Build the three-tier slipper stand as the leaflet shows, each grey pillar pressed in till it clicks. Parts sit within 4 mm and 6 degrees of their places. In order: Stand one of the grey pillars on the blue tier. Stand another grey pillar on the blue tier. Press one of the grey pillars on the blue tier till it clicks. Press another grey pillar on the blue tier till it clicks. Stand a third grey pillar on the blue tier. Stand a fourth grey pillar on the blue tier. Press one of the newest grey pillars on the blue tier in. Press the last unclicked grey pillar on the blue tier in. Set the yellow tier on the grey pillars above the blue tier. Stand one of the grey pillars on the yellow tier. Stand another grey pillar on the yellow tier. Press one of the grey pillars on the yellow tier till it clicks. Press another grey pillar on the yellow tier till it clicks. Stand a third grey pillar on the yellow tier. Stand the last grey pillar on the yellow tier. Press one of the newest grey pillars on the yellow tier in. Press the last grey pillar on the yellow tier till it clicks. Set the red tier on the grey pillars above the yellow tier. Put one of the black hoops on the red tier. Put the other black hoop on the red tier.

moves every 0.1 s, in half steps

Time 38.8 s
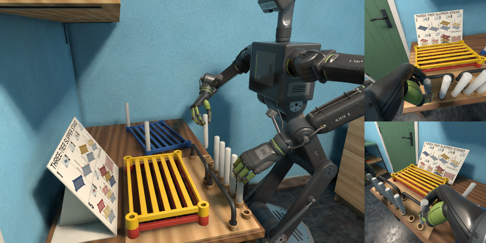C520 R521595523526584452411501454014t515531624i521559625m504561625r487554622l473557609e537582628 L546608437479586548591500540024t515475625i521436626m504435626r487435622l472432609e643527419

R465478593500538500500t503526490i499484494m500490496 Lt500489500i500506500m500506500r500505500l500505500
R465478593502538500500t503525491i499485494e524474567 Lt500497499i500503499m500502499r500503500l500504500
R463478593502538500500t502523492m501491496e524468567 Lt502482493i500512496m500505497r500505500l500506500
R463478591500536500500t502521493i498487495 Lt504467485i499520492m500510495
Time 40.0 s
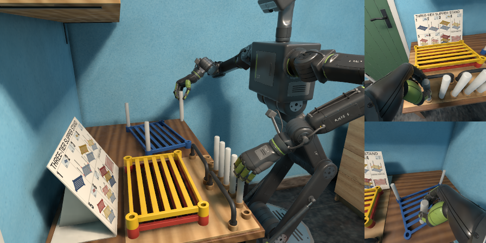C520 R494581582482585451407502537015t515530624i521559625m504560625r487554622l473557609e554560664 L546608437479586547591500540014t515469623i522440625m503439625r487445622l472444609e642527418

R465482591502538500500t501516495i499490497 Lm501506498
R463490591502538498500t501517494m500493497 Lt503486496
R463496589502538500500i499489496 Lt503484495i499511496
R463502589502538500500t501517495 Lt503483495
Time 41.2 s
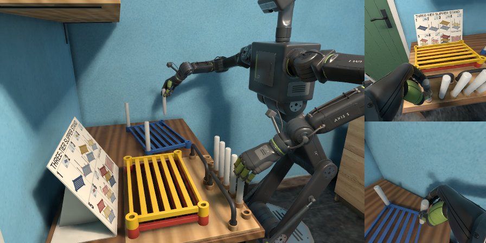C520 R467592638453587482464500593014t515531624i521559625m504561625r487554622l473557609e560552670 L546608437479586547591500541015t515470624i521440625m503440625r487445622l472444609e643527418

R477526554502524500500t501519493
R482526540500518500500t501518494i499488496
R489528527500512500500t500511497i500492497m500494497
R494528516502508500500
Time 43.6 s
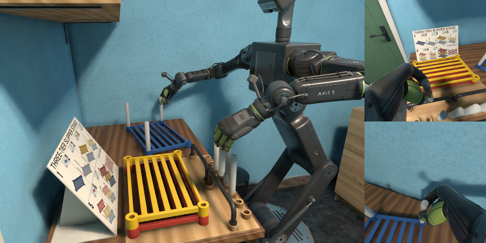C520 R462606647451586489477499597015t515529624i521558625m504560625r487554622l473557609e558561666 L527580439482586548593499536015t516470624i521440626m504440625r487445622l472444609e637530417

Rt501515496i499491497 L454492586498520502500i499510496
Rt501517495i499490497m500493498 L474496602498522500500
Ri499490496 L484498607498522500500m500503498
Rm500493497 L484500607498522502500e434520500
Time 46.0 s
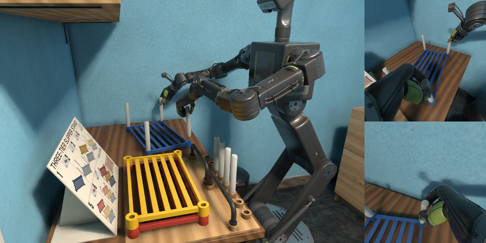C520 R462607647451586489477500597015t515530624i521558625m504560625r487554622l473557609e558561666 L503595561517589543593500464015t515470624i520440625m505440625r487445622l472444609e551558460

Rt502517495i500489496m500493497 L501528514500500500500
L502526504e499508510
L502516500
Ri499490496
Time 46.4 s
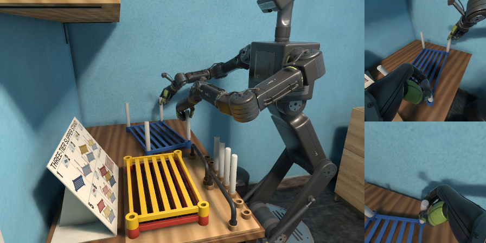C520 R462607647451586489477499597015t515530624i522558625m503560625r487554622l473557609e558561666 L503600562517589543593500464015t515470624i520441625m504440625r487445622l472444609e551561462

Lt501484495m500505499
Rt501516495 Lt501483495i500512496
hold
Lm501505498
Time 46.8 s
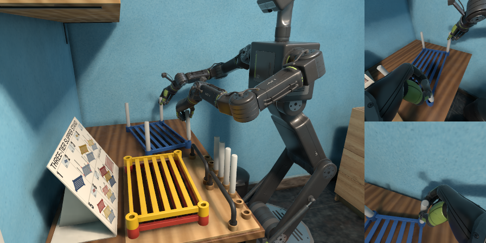C520 R462607647451586489477500597015t515530624i521558625m503560625r487554622l473557609e558561666 L503600562517589543593500464015t515470624i521441625m504440626r487445622l472444609e551561462

Lt501484496i499511496
hold
Lt501486496
Li500510496m500504498
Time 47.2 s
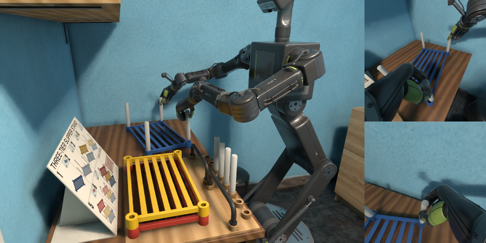C520 R462607647451586489477500597015t515530624i521558625m503560625r487554622l473557609e558561666 L503600562517589543593500464015t515470624i520441625m505440626r487445622l472444609e551561462

L504496496t501487496i500509497
R502496496 Lt501488496
L502496496t501487496
Lt501486495i499510496
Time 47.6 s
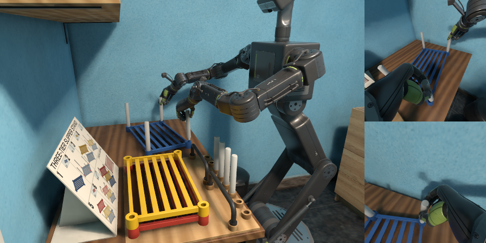C520 R462607647451586489477499597015t515530624i521558625m503560625r487554622l473557609e558561666 L503600562517589543593500464015t515470624i521441625m505440625r487445622l472444609e551561462

L502498498t501483495i499511496m500505498
Li499512496
R504498498t501508498i500495498m501497498 L502498498498500502500t502480494m500506498
R504504498t499500500i500499500m500499500 L502498496498500504500i500513495
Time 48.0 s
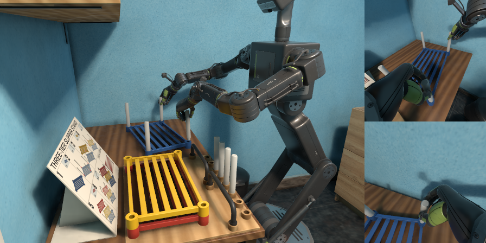C520 R462607647451586489477499597016t515529624i522558625m503560625r487554622l473557609e558561666 L503600562516589542593500464015t515470624i520440625m504440625r487445622l472444609e551560462

R502504498t500498500i500502500m500502500r500502500l500502500 L504498496498500504500t502482494i500512495
Rt500496500i500504500m499504500r500505500l500505500 L504498496498500504500t501484495
R502484498500500496500t500491500i500513500m500512500r500516500l500513500 L502496498498500504500t501485496i499511496
R504462498501500490500t501487500i500517500m500515500r500520500l500520500 L502498498m500505498
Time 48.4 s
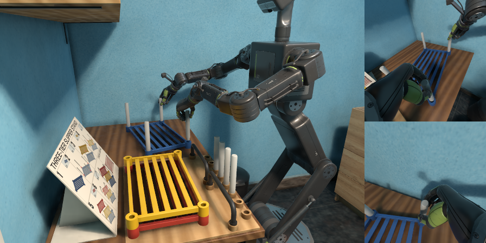C520 R462606647453587489477500597032t514522624i522568625m503569625r487566622l472566610e558562665 L503600561514590541593502464015t515470624i521441625m504440625r487445622l472444609e551560462

R504446500504500484500t501492500m501511500
R502438500506500480500r500508500l500510499 Lt502485496
R499450508504500480500 Lt502486496i499510497
R496472524504500484500l500501500
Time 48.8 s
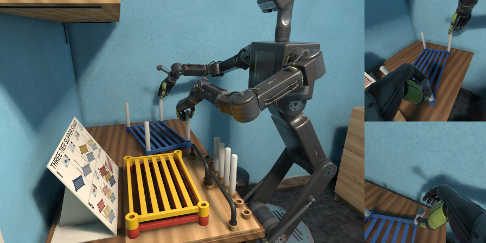C520 R462596648465593491477500597046t515516624i521577625m504577625r487577622l472580609e553559664 L503600561514590541593502464015t515470624i521441625m504440625r487445622l472444609e551560462

R495488532503500488500 Lt501487496
R495496530503500492500 Li499509496
R498504520500500496500 Lt501488496m501504498
R501514508
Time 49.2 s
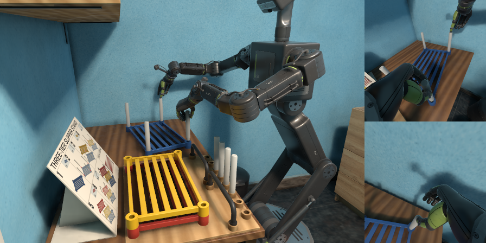C520 R461596654470595492476501597047t515516624i521577625m504577625r487577622l472580609e552558664 L503600562514590541593502464015t515471624i520441625m504440625r487445622l472444609e551560462

R502520500 Lt502484495i500510496m501505498
R504524498t499500500 Lt502479494i500512496
R504530498t497500500 Lt502477492i499513495m500506497
R502532498t495500500 Li499514495
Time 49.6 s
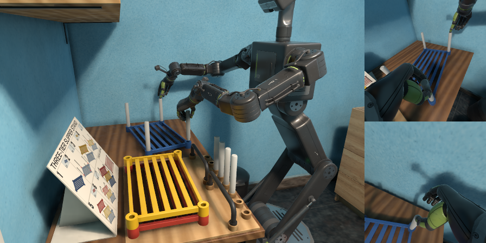C520 R461597654468594491476501597046t519516624i521577625m504577625r487577622l472580609e553558664 L504600561514590541593502464014t515469624i520441625m505439625r487445622l472444609e551560462

R502532498t494500501 Lt502480493i499514495m500507497
Lt502481494
R500524498t492500501
R500510498e494498497 Lt502483495i499513496
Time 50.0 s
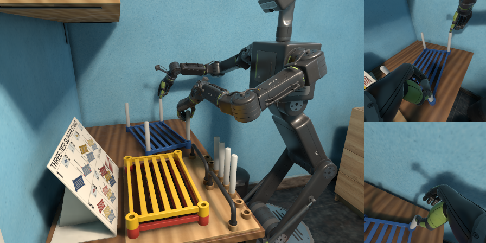C520 R461597654469594490476502597046t517517624i521577625m504577625r487577622l472580609e553558664 L504600561514590541593502464015t515470624i520441625m504439625r487445622l472444609e551560462

R500496498t492500500 Lt502484495i500512496m500506498
R502484498t493499500 Lt502484495
R506478497t494500500 Lt502485496i500511496
Rt501500500 L506494497t501486496m500505498
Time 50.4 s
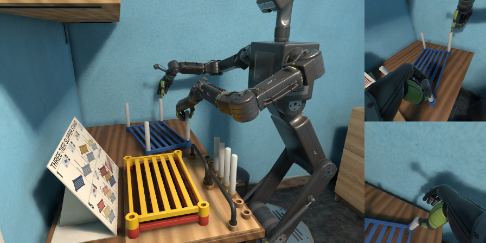C520 R461595654470595492476501597046t510516624i521577625m504577625r487577622l472580609e552557664 L503600562514590541593502464015t515470624i521441625m504440625r487445622l472444609e551560462

Rt504500500 Lt501487496i499510496
R502496498t505500500
hold
Lt502485495
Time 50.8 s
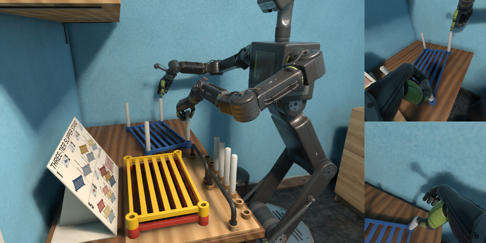C520 R461594654470595492476500597046t515516624i521577625m504577625r487577622l472580609e552557664 L503600561514590541593502464015t515470624i521441625m504440625r487445622l472444609e551560462

Lt502483495i499511496m501505498
L504500498
L504502498500500502500t502482495m501506498
hold
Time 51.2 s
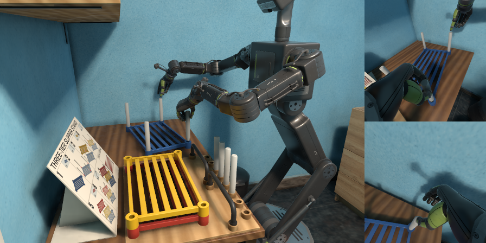C520 R461594654470595492476500597046t515516624i521577625m504577625r487577622l472580609e552557664 L503600561513590541593502464015t515470624i521441625m505440625r487445622l472444609e551561462

L502502500
L502504500t502483495m500506498
L502506498t502484495m500505498
L504508498t502485496i499511496
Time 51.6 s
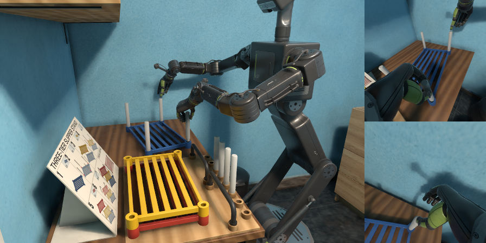C520 R461594654470595492476500597046t515516624i521577625m504577625r487577622l472580609e552557664 L503602562513590541593502464015t515470624i521441625m505439626r487445622l472444609e552561462

L504508498t502486496i499510496
L502508498
L502506498
hold
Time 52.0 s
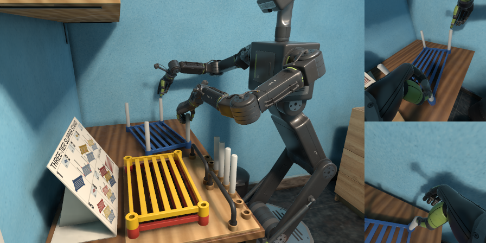C520 R461594654470595492476500597046t515516624i521577625m504577625r487577622l472580609e552557664 L503604562513590541593502464015t515470624i521441625m505440625r487445622l472444609e552563462

hold
Lt502485495
hold
hold
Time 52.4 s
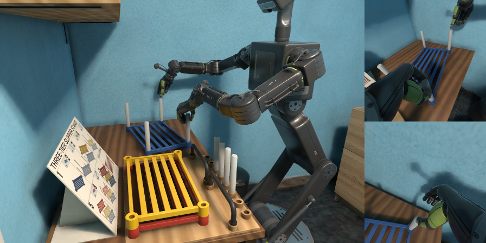C520 R461594654470595492476500597046t515516624i521577625m504577625r487577622l472580609e552557664 L503604562513590541593502464015t515470624i521441625m505440625r487445622l472444609e552563462

L502504498t501492498i500505498m500503499
L502508498t500500501i500500501m500500501
Lt500502500i500498500m500498500r500498500l500498500
L502494500t500504500i500496500m500496500r500495500l500495500
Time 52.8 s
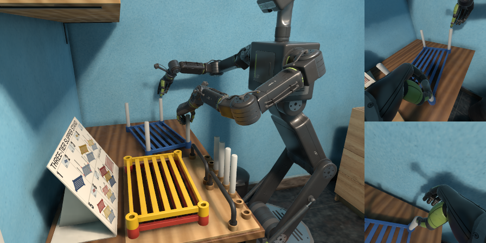C520 R461594654470595492476500597046t515516624i521577625m504577625r487577622l472580609e552557664 L503605561513590541593502464019t515473624i521439625m505438626r487444622l472443609e552563462

L504468498494500501500t500509499i500488499m500489499r500484500l499486500
L502440500488500503500t500513500i500484500m500485500r500480500l500482500
L491438505486500503500t500508500l500486500
L479454510486500503500r500492500l501490500
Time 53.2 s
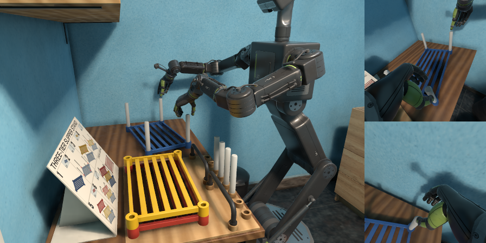C520 R461594654470595492476500597046t515516624i521577625m504577625r487577622l472580609e552557664 L502595562512594533593501464046t515484624i521423625m505423626r487424622l472424610e549557464

L471476511490500503500m499499500e475464534
L471494511494500501500e483478529
L483510504
L498518500
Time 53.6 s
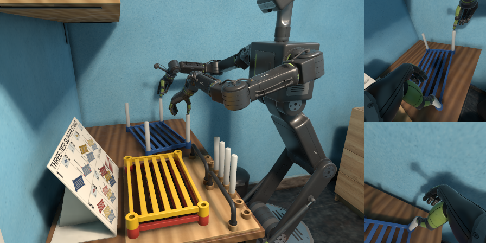C520 R461594654470595492476500597046t515516624i521577625m504577625r487577622l472580609e552557664 L497595564511595529593500464046t516484624i521423625m504423626r487423622l472420610e545552470

L502522496
L503526494498500500500
L502530496t496500501
L504532498
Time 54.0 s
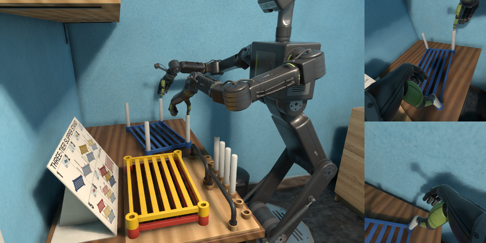C520 R462594654470595492476500597046t515516624i521577625m504577625r487577622l472580609e552557664 L496596564512595529593499464046t518484624i521423625m504423626r487423622l472420610e545553470

Lt495500501
L506530499t494500501
L506516499t493500500
L506502499
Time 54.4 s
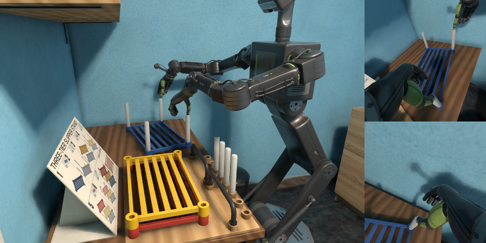C520 R461594654470595492476500597046t515516624i521577625m504577625r487577622l472580609e552557664 L497595564513595528593498464046t517483624i521423625m504423626r487423622l472420610e545553471

L504488498t493500500
L504478498
L504478498t499500500
Lt503500500
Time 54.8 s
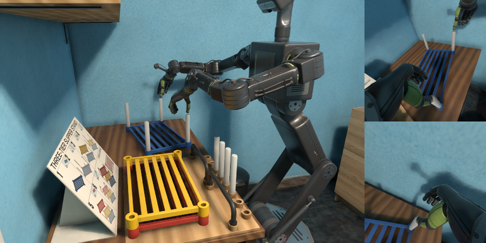C520 R461594654470595492476500597046t515516624i521577625m504577625r487577622l472580609e552557664 L497593564512595528593499464046t511483624i521423625m504423626r487423622l472420610e545552470

Lt504500500
hold
R502494496t500494500i500506500m500507500r500507500l500506500 L502494496t501506500i500495500m500494500r500494500l500494500
R506476484502496498500t500482500i500518500m500518500r500518500l500514498 L505476486502496500500t501515500i500485500m500485500r500485500l501489499
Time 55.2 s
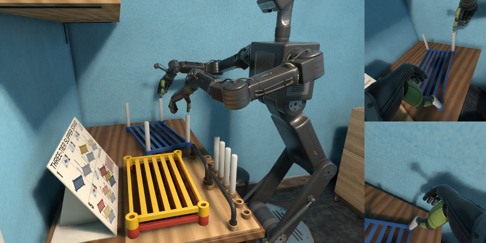C520 R461594654470595492476500597054t515513625i522581625m504582625r487582622l472584609e552557664 L497592564511595528593499464053t515487624i521419625m504419626r487419622l472416610e545552470

R509460467502490498500t500472498i499522500m500527500r501523500l500524492 L509456471502490502500
R514468433504480498500t500470494i500533491m500531494r501529494l500525487 L514458439504480502500t500509500l501495499
R521486406506472497500t500476491i500525490m500520494r500526491l500518489 L521472412506472503500l500496499e529492426
R523496392506468497500t500485492m500514493r500517492 L524482396508468503500
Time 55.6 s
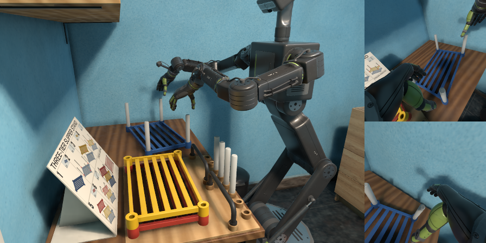C520 R465589638473596491461497592096t515478618i521617617m504615620r488617615l472612596e550557663 L500584549504594533598503480076t515499625i521408625m504408626r487408622l473407608e549549459

R521498391506466497500t499493495l499506495 L524482394506468503500
R520498393507466495500t500498498e474514475 L524482398506466501500
R522498394507466495500l500503497 L522482400506466501500
R522498394506466497500 L524482398506468503500
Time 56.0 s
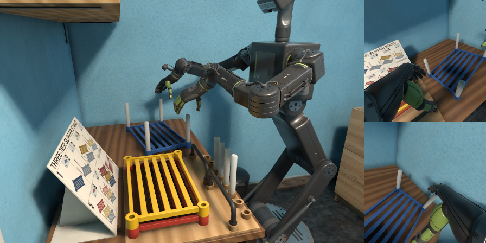C520 R469589615479597490438494578096t515474615i521620616m504620617r488621613l472615594e545561657 L504580527493592538600505506076t515499625i521408625m504408626r487408622l473406607e561550442

R523498392504466496500 L524482398506468503500e565490434
R522496392504468496500 L524482398508466503500
R522498394507468495500 L522482398508466503500
R520498393507466495500 L524482398506468501500
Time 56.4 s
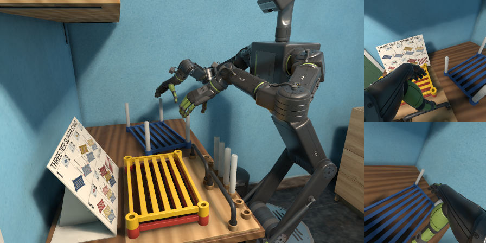C520 R474589591484598490421494561096t515474615i521620616m504620617r488621613l472615594e537566647 L509577505481590540595506531076t515499625i521408625m504408626r487408622l473406607e577549428

R521498391506466497500e461510442 L524482398506468501500
R523502392506466497500e464508440 L524482400506466503500
R522506394506468497500e466510436 L524482400506466503500
R520512393504468496500 L524482400506466503500
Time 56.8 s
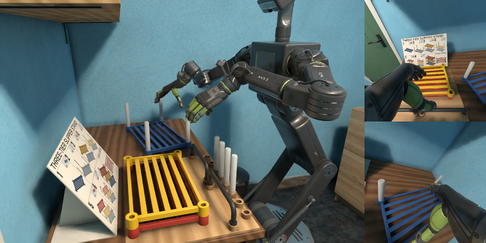C520 R479590568489599492408493538096t515474615i521620616m504620617r488621613l472615594e530568633 L513573483470587538584506554076t515499625i521408625m504408626r487408622l473406607e594545419

R520516395504466496500 L524480402508468503500
R520522397507466495500 L522480402508466503500
R520526399506468497500 L522480402506466503500
R520532401504470496500e486508436 L522482402506466503500
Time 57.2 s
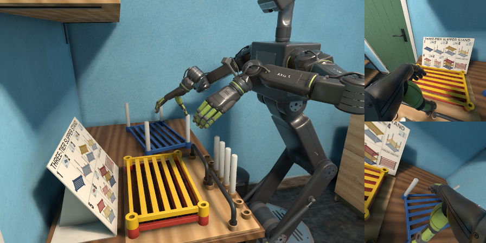C520 R484596545494600495401495514096t515474615i521620616m504620617r488621613l472615594e525571618 L518569461459585534567504574076t515499625i521408625m504408626r487408622l473406607e612539415

R522538402504470496500e490508437 L524482402506466503500
R519542405504470496500e494508435 L521480408506468503500
R517544407504470496500 L520482418506472503500
R516546413504472498500 L514486437504478502500
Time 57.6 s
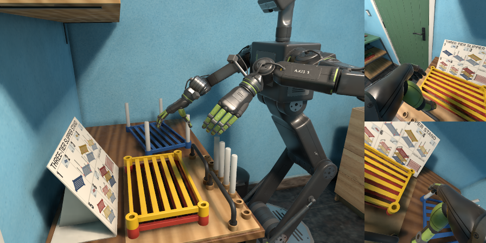C520 R488605524498600498400498491096t515474615i521620616m504620617r488621613l472615594e524573604 L522566441450582527549501587076t515499625i521408625m504408626r487408622l473406607e626534415

R516544419504474498500 L510490459502484500500
R514534439502480498500 L506494480
R510522461500486498500
R506510484
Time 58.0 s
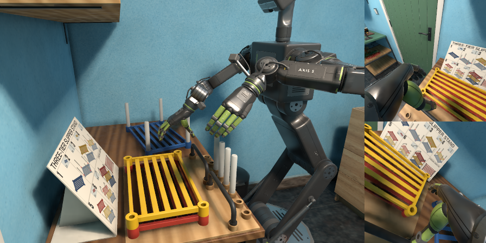C520 R491612511500600500402500478096t515474615i521620616m504620617r488621613l472615594e525574594 L522565436449582525544500590076t515499625i521408625m504408626r487408622l473406607e628532415

hold
hold
R500498502500500500500
hold
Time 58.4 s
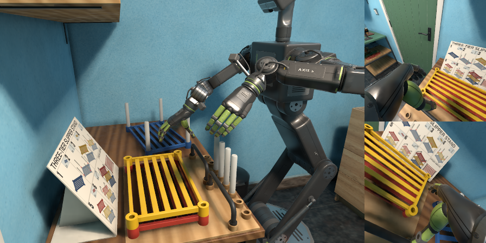C520 R491612511500600500402500478096t515474615i521620616m504620617r488621613l472615594e525575593 L522565437449582525545500590076t515499625i521408625m504408626r487408622l473406607e628532415

R502496502
hold
hold
hold
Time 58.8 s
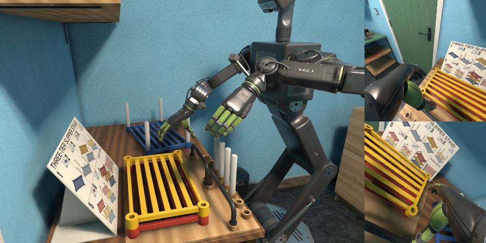C520 R491612511500600500402500478096t515474615i521620616m504620617r488621613l472615594e525574593 L522565437449582525544500590076t515499625i521408625m504408626r487408622l473406607e628532415

R500498504 L502496504
R499500506 L501496508
hold
hold
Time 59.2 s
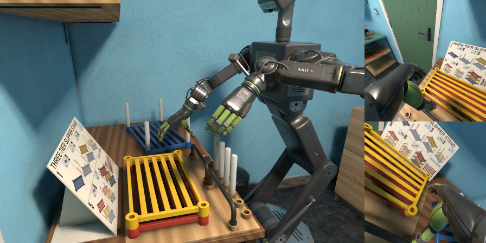C520 R491612512500600500402500478096t515474615i521620616m504620617r488621613l472615594e525575594 L522565437449582525545500590076t515499625i521408625m504408626r487408622l473406607e628533415

hold
B501501500
B502507500
B505518500
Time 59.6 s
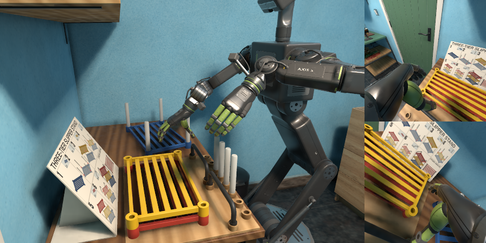C520 R490612511500600500402500478096t515474615i521620616m504620617r488621613l472615594e525575592 L522565436449582525545501590076t515499625i521408625m504408626r487408622l473406607e628533414

B508529500
B510539501
B512546501
B514551501
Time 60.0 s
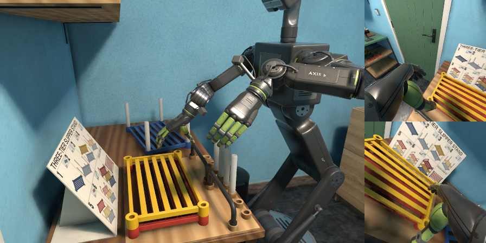C520 R490612491500600500403500478096t515474615i521620616m504620617r488621613l472615594e525575576 L522565417449582525544500590076t515499625i521408625m504408626r487408622l473406607e628533398

B514552501
B514551501
B513548501
B512542501
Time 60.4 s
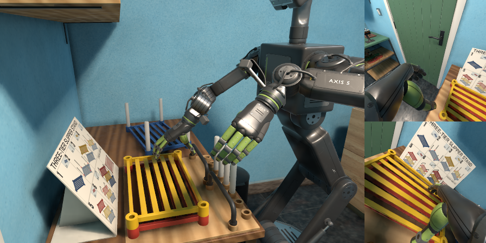C520 R490613468500600500403500477096t515474615i521620616m504620617r488621613l472615594e524575553 L522565393449582525544500590076t515499625i521408625m504408626r487408622l473406607e627533375

L501496506 B509534501
B507525500
B504514500
hold
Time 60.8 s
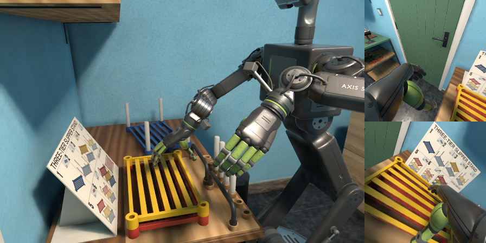C520 R490612458500600500403500477096t515474615i521620616m504620617r488621613l472615594e524575542 L522565384449582525544500590076t515499625i521408625m504408626r487408622l473406607e627533363

hold
hold
hold
hold
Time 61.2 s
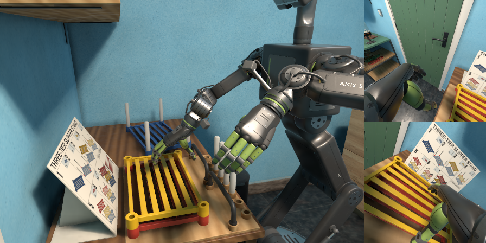C520 R490612459500600500403500477096t515474615i521620616m504620617r488621613l472615594e524575541 L522565385449582525544500590076t515499625i521408625m504408626r487408622l473406607e627533363

hold
hold
hold
hold
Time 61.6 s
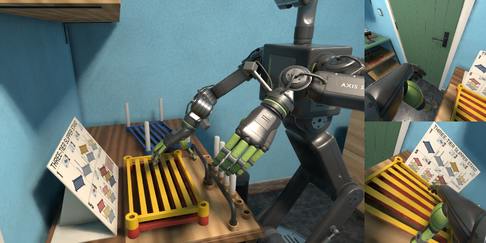C520 R490612459500600500403500477096t515474615i521620616m504620617r488621613l472615594e524575541 L522565384449582525544500590076t515499625i521408625m504408626r487408622l473406607e627533363

hold
R500522502
R498546502
R498558502
